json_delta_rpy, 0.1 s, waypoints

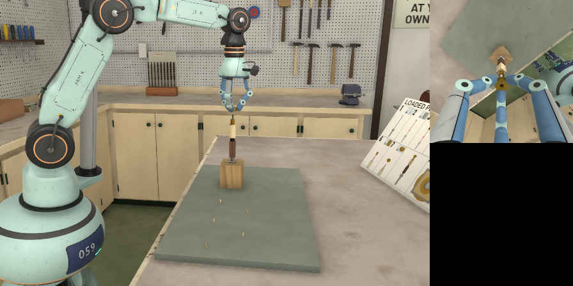R 373 346 1196, 0 -1 -100, -86 -52 1, 20, tips 0 -17 146, 16 9 146, -17 9 146. Base. Camera 753 -739 1397, -36 89 -27, 93 38 0

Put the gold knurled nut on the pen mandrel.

{"arm": {"position": {"x": 0.0, "y": 0.6, "z": -7.9}, "rotation": {"roll": 0.6, "pitch": -0.3, "yaw": -0.7}, "grip": 0.04, "thumb": {"thumb_x": 0.0, "thumb_y": 6.6, "thumb_z": -3.0}, "index": {"index_x": -7.6, "index_y": -3.6, "index_z": -3.6}, "middle": {"middle_x": 8.1, "middle_y": -4.1, "middle_z": -3.6}}, "base": {"forward": 0.2, "left": 0.6, "turn_left": 0.0}}
